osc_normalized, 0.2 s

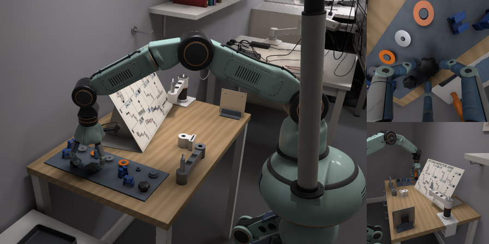R 550 313 828, 0 0 -100, -29 96 0, 55, tips 0 -36 147, 31 18 147, -31 18 146. Base. Camera -130 1076 1529, 37 -80 -48, -90 -44 5

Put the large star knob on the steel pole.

[-0.003, 0.000, -0.059, 0.000, 0.000, 0.007, 0.22, 0.000, 0.000, 0.000, 0.000, 0.000, 0.000, 0.000, 0.000, 0.000, 0.000, 0.000, 0.000]
